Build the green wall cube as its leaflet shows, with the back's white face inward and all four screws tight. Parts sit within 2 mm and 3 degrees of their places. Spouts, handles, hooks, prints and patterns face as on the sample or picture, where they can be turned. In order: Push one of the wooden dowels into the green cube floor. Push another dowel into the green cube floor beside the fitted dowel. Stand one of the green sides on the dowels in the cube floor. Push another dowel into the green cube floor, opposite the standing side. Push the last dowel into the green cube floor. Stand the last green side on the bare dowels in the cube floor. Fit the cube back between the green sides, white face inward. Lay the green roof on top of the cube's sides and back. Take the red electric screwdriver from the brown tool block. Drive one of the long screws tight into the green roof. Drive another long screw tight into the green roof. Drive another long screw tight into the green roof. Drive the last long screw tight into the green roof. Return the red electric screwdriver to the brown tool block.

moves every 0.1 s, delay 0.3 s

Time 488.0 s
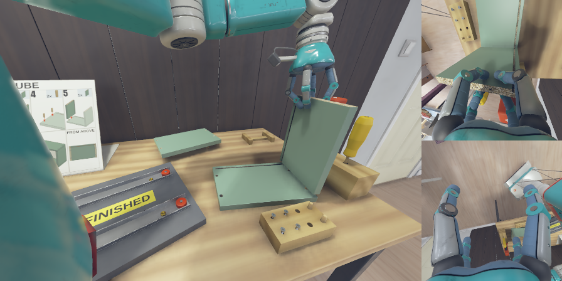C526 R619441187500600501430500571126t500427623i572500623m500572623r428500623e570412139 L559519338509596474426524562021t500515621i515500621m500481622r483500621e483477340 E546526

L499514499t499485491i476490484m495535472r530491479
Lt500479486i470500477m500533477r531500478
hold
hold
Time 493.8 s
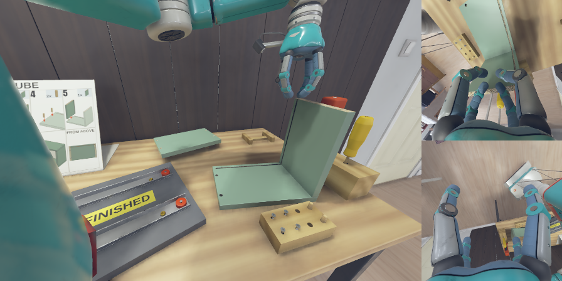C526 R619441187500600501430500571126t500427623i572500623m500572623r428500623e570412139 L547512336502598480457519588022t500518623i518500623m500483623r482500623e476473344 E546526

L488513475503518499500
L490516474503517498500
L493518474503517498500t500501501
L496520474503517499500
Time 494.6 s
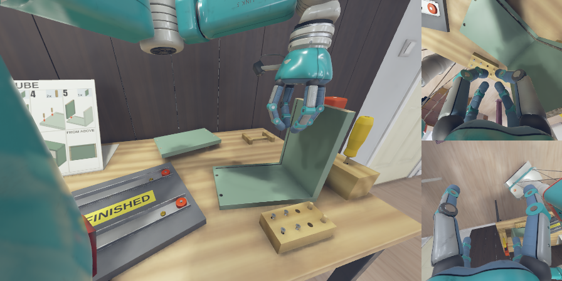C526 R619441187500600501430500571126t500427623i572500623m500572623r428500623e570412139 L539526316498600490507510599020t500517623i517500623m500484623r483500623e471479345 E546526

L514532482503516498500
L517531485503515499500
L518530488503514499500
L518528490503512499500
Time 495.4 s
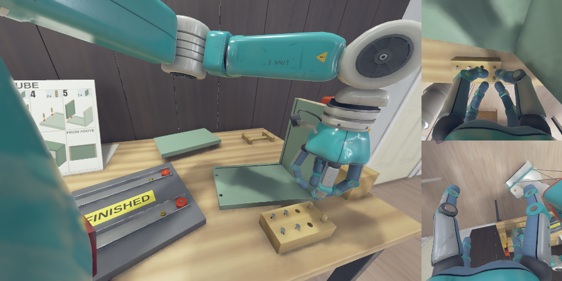C526 R619441187500600501430500571126t500427623i572500623m500572623r428500623e570412139 L550552302499600500550500586020t500517623i517500623m500483623r483500623e486492336 E546526

L500500500
L500506500
L500513500
L500516500
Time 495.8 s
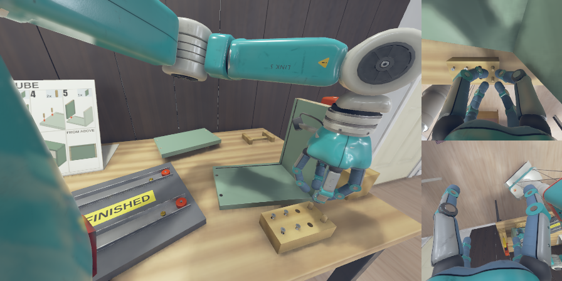C526 R619441187500600501430500571126t500427623i572500623m500572623r428500623e570411139 L551552302500600500551500586020t500517623i517500623m500483623r483500623e487493335 E546526

L500515500
L500512500
L500509500
L500505500
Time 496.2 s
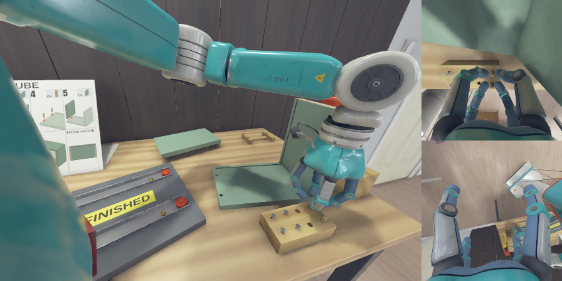C526 R619441187500600501430500571126t500427623i572500623m500572623r428500623e570411139 L551558302500600500551500586020t500517623i517500623m500483623r483500623e487495334 E546526

hold
hold
hold
Lt500495500i496500500m500505500r504500500
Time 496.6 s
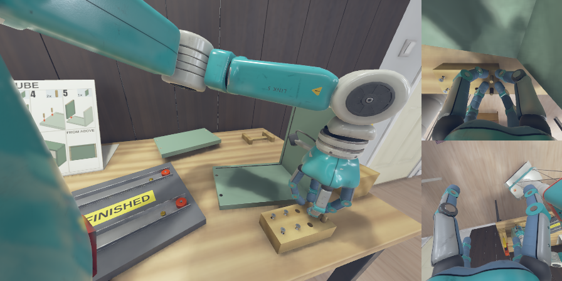C526 R619441187500600501430500571126t500427623i572500623m500572623r428500623e570411139 L551562302500600500551500586020t500517623i517500623m500483623r483500623e487498334 E546526

hold
Lt500495500i495500500m500505500r505500500
Lt500495500i495500500m500505500r505500500
Lt500495500i495500500m500505500r505500500
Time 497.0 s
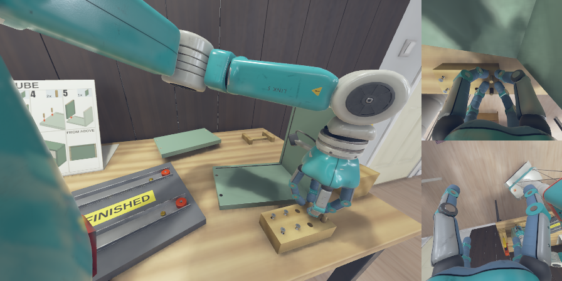C526 R619441187500600501430500571126t500427623i572500623m500572623r428500623e570411139 L551562302500600500551500586016t500515623i516500623m500485623r485500623e487498334 E546526

Lt500495500i495500500m500505500r505500500
Lt500499500i495500500m500502500r505500500
Li499500500m500501499
Lt500494496i493500496m500509495r507500496
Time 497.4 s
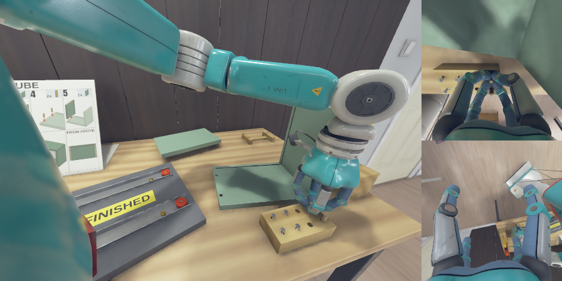C526 R619441187500600501430500571126t500427623i572500623m500572623r428500623e570411139 L551562302500600500551500586006t500509624i511500623m500490624r489500623e487498334 E546526

Lt500488494i486500491m500516491r513500491
Lt500486492i481500488m500520488r518500488
L499499499
L499496499
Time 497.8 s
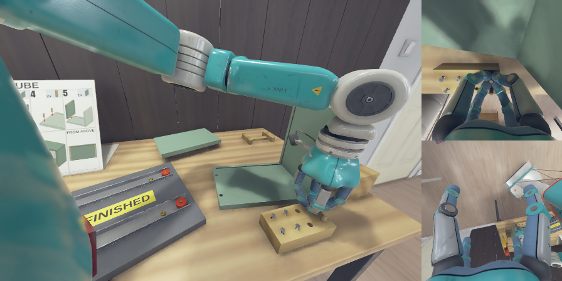C526 R619441187500600501430500571126t500427623i572500623m500572623r428500623e570411139 L551562302500600500551500586004t500508623i509500624m500491624r492500624e487498334 E546526

L499491500
L500487500
L500486500
L500482499
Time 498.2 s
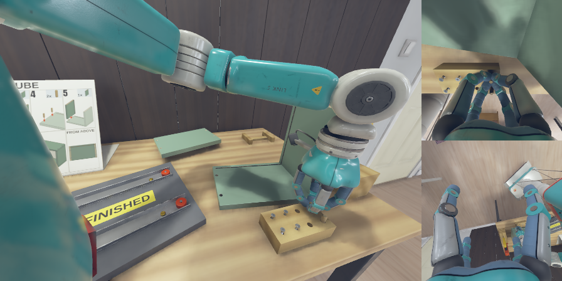C526 R619441187500600501430500571126t500427623i572500623m500572623r428500623e570411139 L551561302500600500551500586002t500507623i509500623m500491623r493500623e487497334 E546526

L500476499
L500479499
L499489500
hold
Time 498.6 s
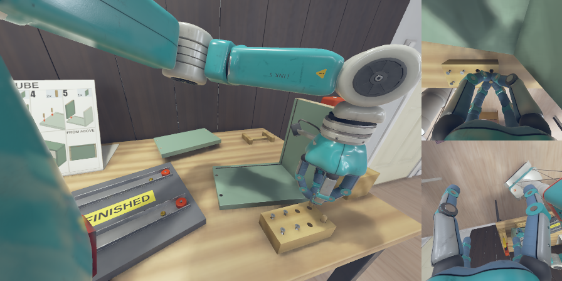C526 R619441187500600501430500571126t500427623i572500623m500572623r428500623e570411139 L551554302500600500551500586002t500507623i509500623m500491623r493500623e487494335 E546526

hold
hold
L481495504500502500500
L462491509500503500500
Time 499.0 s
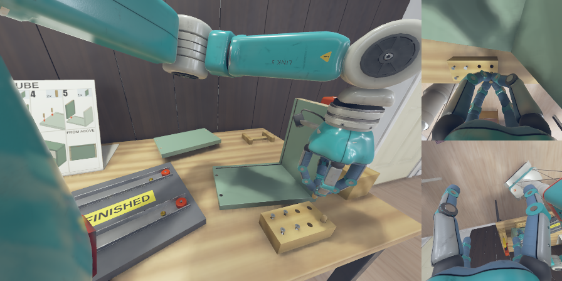C526 R619441187500600501430500571126t500427623i572500623m500572623r428500623e570411139 L551550302500600500551500586002t500507623i509500623m500491623r493500623e487492335 E546526

L454491512500504500500
L453495512500504500500
L454501512500504501500
L454506512500504501500
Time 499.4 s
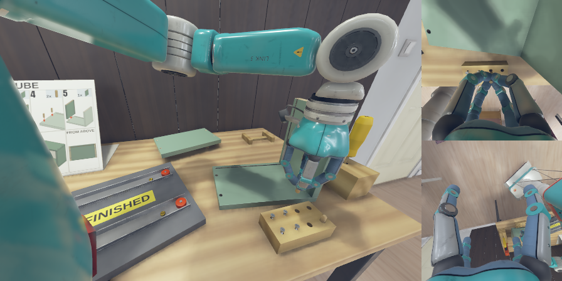C526 R619441187500600501430500571126t500427623i572500623m500572623r428500623e570411139 L541548305500600500553500585002t500507623i509500623m500491623r493500623e480491339 E546526

L455510511499504500500
L457513510499504500500
L461515509500504501500
L468515508500503501500
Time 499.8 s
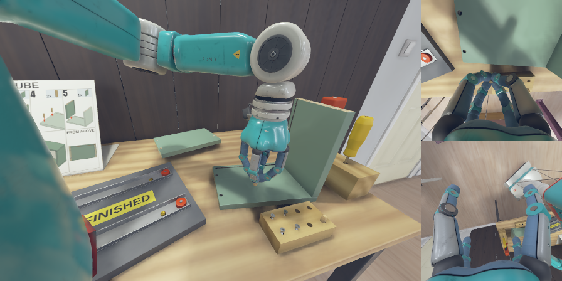C526 R619441187500600501430500571126t500427623i572500623m500572623r428500623e570411139 L521550310500600500559500581002t500507623i509500623m500491623r493500623e462489347 E546526

L481509505500502500500
hold
hold
hold
